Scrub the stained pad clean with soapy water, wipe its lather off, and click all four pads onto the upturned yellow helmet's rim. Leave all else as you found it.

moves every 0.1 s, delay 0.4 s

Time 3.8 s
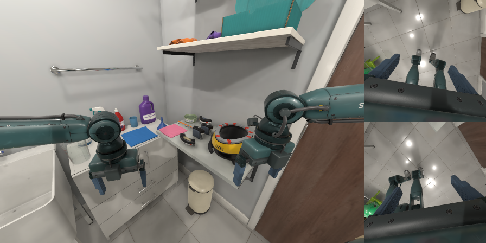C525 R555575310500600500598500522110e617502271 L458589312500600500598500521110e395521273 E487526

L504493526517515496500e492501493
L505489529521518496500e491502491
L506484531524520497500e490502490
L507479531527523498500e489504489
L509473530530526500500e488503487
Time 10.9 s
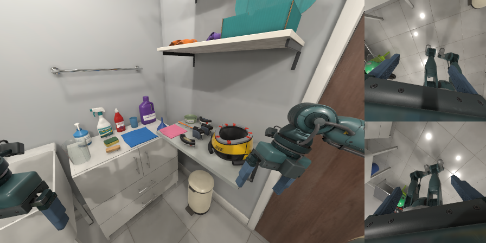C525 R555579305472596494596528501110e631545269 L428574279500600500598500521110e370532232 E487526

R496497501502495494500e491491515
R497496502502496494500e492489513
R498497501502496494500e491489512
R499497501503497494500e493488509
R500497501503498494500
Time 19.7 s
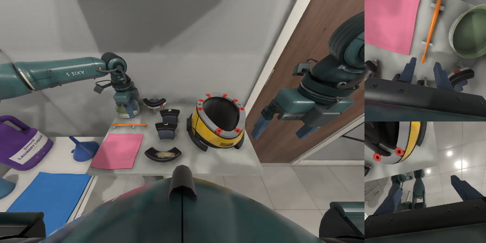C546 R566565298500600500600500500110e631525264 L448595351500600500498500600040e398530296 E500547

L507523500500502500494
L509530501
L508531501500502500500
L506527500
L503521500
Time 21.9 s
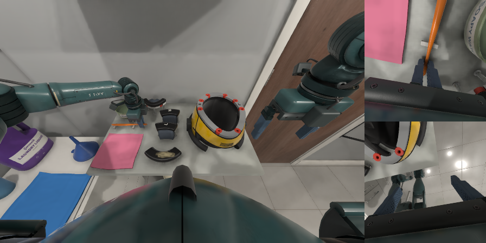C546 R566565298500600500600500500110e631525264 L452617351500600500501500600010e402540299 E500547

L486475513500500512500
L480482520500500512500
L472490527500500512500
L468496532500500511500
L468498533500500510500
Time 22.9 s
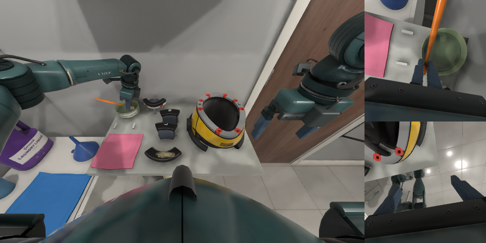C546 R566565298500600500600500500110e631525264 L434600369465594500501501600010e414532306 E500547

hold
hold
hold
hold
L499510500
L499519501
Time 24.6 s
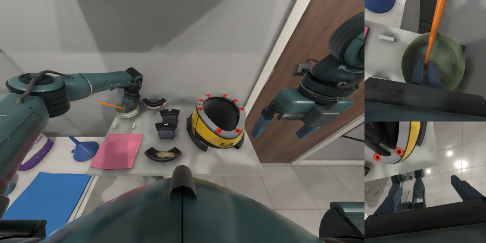C546 R566565298500600500600500500110e631525264 L428613375458591501501500600010e422540309 E500547

L502462497500500499500e493476497
L505466492500500498500
L511475484499500497500
L519486473499500495500
L525495465500500494500
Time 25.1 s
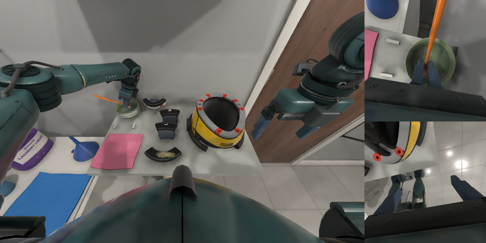C546 R566565298500600500600500500110e631525264 L428602375458591501501499600010e420535308 E500547

L528500460500500493500
L530502457499500492500
L531503457499500492500
L531503457499500492500
L531503456499500491500
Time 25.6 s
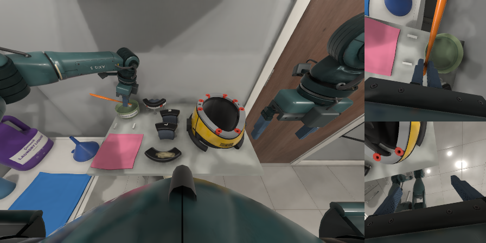C546 R566566298500600500600500500110e631525264 L437593362465594501501499600010e411527304 E500547

L531503456499500491500e490499493
L531504457499500492500
L531503458500500492500
L532503456499500491500
L530503458499500492500
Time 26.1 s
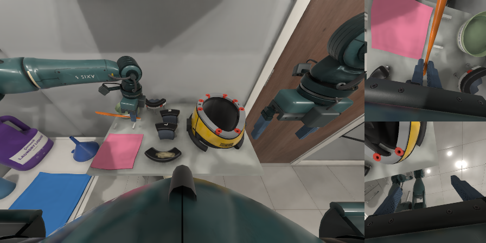C546 R566566298500600500600500500110e631525264 L453594338480598501502500600010e402526299 E500547

L526506464499501493500
L522510470500501494500
L515515480500500496500
L508518489
L504520494499500499500
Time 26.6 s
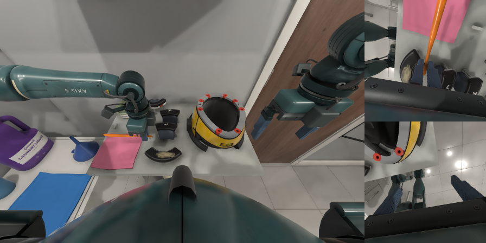C546 R566565298500600500600500500110e631525264 L470595315494600501502500600010e400527297 E500547

L502518498e502508502
L500511500e501503501
L500504500
hold
hold
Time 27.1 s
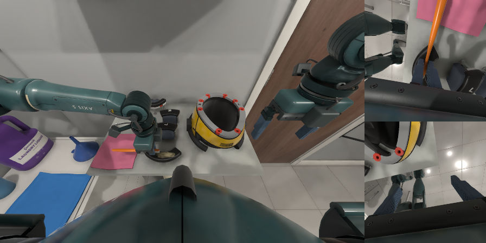C546 R566565298500600500600500500110e631525264 L475604307500600500502500600010e402532299 E500547

L502500500
L510500500
L520501500
L529502499
L532502499
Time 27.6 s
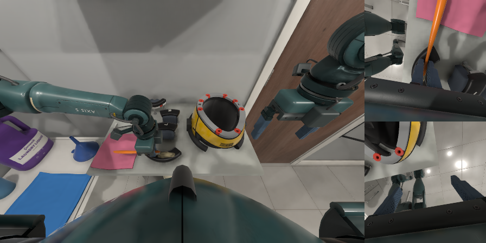C546 R566565298500600500600500500110e631525264 L476606307500600500502500600010e403533300 E500547

L530502499
L523502499
L504503500
L484503501
L469503501
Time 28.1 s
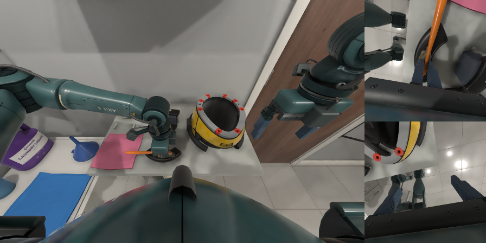C546 R566565298500600500600500500110e631525264 L488607307500600500502500600010e413535306 E500547

L464503501
L466502501
L473502500
L493502500
L514502500
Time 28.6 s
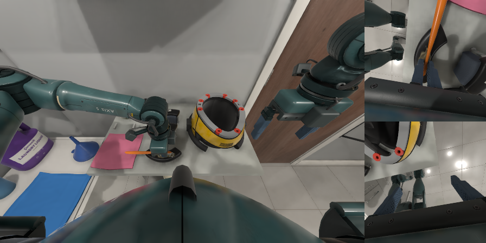C546 R566565298500600500600500500110e631525264 L484607307501600500502500600010e412535305 E500547

L529502499500500500500
L534502499
L532501499
L525501499
L505501500
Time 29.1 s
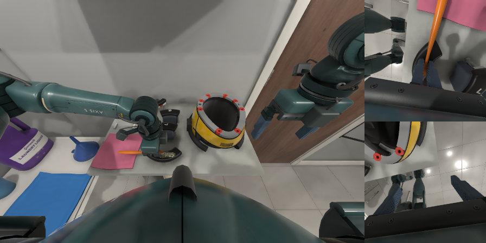C546 R566565298500600500600500500110e631525264 L481607307500600500502500600010e406535302 E500547

L484501501
L470501501
L466501501
L468502501
L475501501
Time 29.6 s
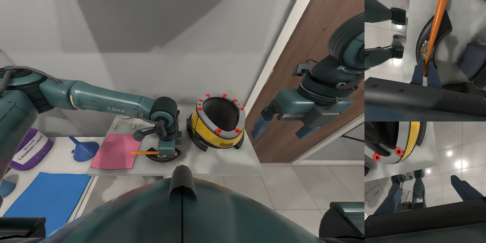C546 R566566298500600500600500500110e631525264 L491607307500600500502500600010e418536308 E500547

L494501500
L515502500
L529502499
L534501499
L532501499
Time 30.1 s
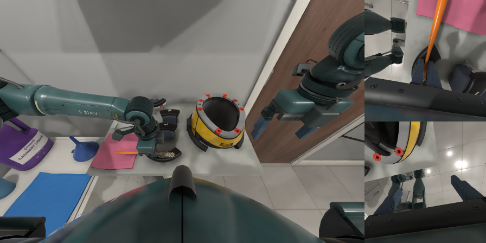C546 R566565298500600500600500500110e631525264 L476607307501600500502500600010e403536300 E500547

L525501500
L506501500
L485502500
L470502501
L465501501
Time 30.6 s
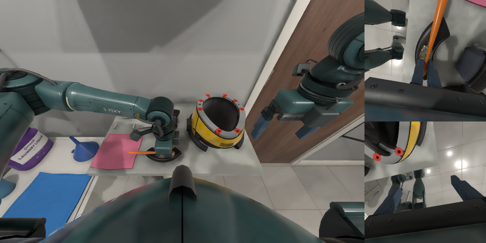C546 R566565298500600500600500500110e631525264 L491607307500600500502500600010e416537307 E500547

L467501501
L474501501
L495501500
L515501500
L529501499
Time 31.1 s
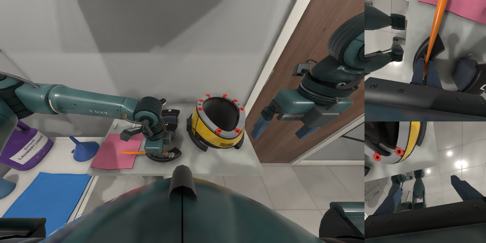C546 R566565298500600500600500500110e631525264 L481607307501600500502500600010e408537303 E500547

L534501499
L532502499
L526501500
L506501500
L485501500
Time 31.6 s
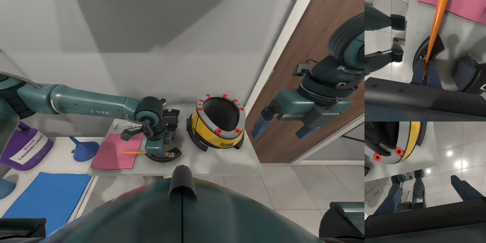C546 R566565298500600500600500500110e631525264 L484607307500600500502500600010e409537303 E500547

L470502501
L465501501
L467501501
L474501501
L495501500
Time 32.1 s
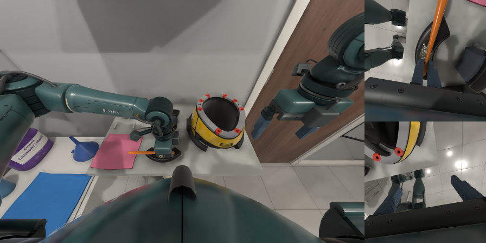C546 R566565298500600500600500500110e631525264 L488607307501600500502500600010e415538306 E500547

L515501500
L530501500
L534501499
L533501499
L524501499
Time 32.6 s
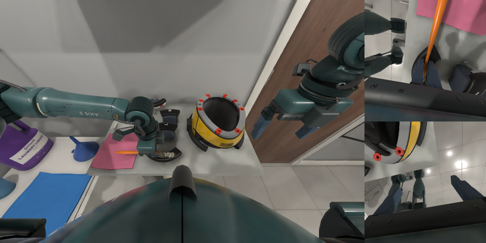C546 R566565298500600500600500500110e631525264 L478607307500600500502500600010e403538300 E500547

L503501500
L482501501
L467502501
L461502501
L463502501
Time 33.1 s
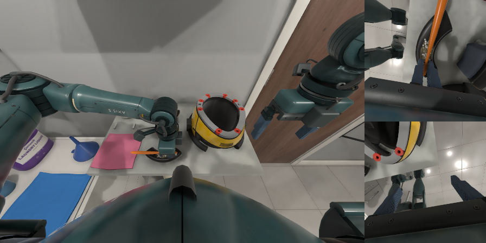C546 R566565298500600500600500500110e631525264 L492607306500600500502500600010e418539308 E500547

L469502500
L481502500
hold
hold
hold
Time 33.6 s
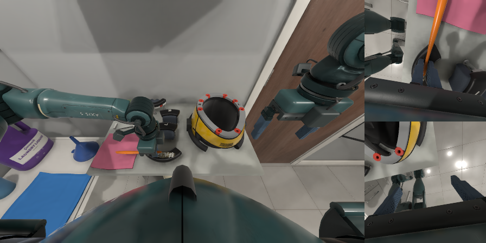C546 R566565298500600500600500500110e631525264 L476607307501600500502500600010e403539300 E500547

L502502501
L512502501
L525502500
L535501499
L538501499
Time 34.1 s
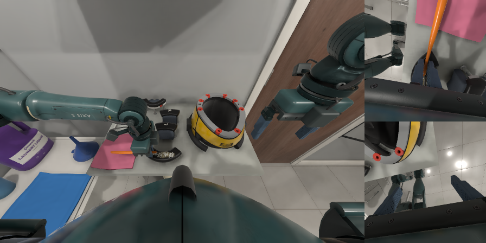C546 R566565298500600500600500500110e631525264 L472607307500600500502500600010e399539297 E500547

L536501500
L529501500
L508501500
L487502500
L473502501
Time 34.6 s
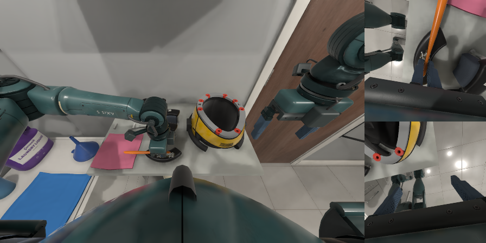C546 R566565298500600500600500500110e631525264 L487607307500600500502500600010e411540305 E500547

L468502501
L470502501
L476501500
L494502500
L513502500
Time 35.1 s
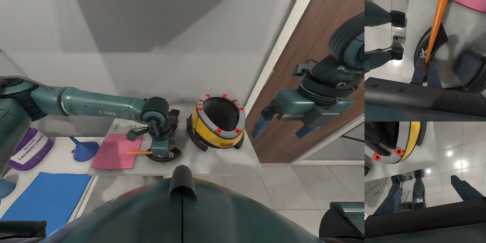C546 R566565298500600500600500500110e631525264 L485607307501600500502500600010e412540305 E500547

L527502500
L531501500
L529501499
L522501499
L503502500
